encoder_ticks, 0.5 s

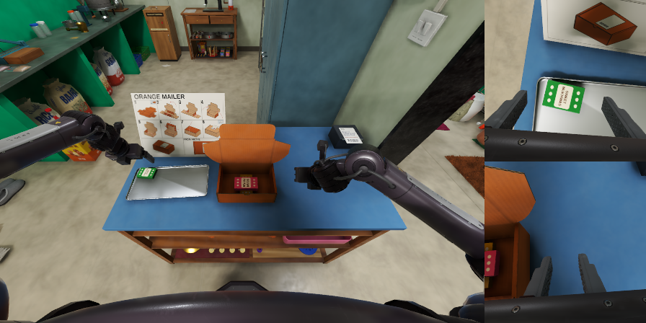R joints 33 57 -41 121 -69 -52 123, 510 -227 950, 60 -3 -80, -3 -100 2, 35. L joints 88 58 -106 71 -53 -2 108, 615 439 901, 34 3 -94, 7 -100 0, 101. Torso joints 768. Base. Head 0 50. Camera 133 1 1475, 64 0 -77, 0 -100 0
2425,2695,1577,3421,1264,1452,3451,35,3045,2710,837,2853,1447,2031,3276,101,768,0,0,2048,2047,2616

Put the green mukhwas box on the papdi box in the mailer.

2425,2695,1577,3420,1264,1452,3451,35,2989,2692,825,2806,1516,2071,3186,101,768,0,0,2048,2047,2616
